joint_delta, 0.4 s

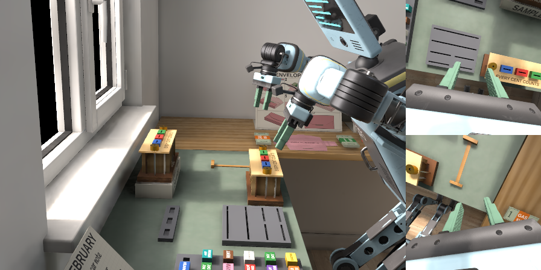R joints 124 76 -72 125 -81 95 15, 426 -337 222, 17 12 -98, 57 -82 0, 44. L joints 151 50 -97 140 -92 85 90, 409 179 230, 43 0 -90, -1 -100 0, 53. Torso joints 346. Base. Camera 572 1526 634, 4 -96 -28, -100 -5 2

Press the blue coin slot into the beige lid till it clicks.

done
